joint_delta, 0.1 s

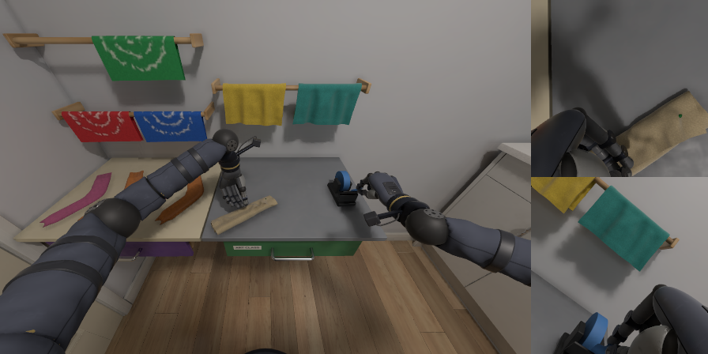R joints 64 81 -81 127 -6 -43 92, 562 -312 922, 64 4 -77, 76 4 64, 0, tips 15 40 125, 18 52 126, 6 45 63, -10 43 56, -22 41 51. L joints 72 21 -63 76 72 -105 84, 557 71 865, -53 -38 -76, -63 -43 65, 0, tips 14 -43 123, 21 -52 126, 4 -51 124, -12 -51 122, -28 -53 109. Torso joints 595. Base. Head 0 39. Camera 136 0 1318, 78 0 -63, 0 -100 0

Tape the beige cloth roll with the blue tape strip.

R534490501489611498415500t502519492i501481491m500500500r500500500l500500500 L500500500500500500500501t500498499i500503499m500501501r500500500l500500500 B500500500
